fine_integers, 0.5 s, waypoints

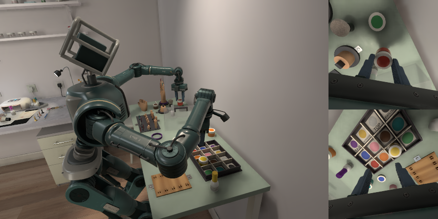R 460 -229 132, 0 14 -99, -46 -88 -13, 57. L 556 347 95, 1 -3 -100, 67 -74 3, 41. Base. Camera 151 -868 596, 20 89 -41, 96 -26 -7
45964,-22866,13210,-29162,7151,524,5654,55648,34690,9478,29006,11218,-79,4058,0,0,0

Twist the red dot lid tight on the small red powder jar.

47240,-16117,15783,-26799,-1612,-377,5654,55153,31291,13698,22802,18049,-2580,3581,0,-26,-1
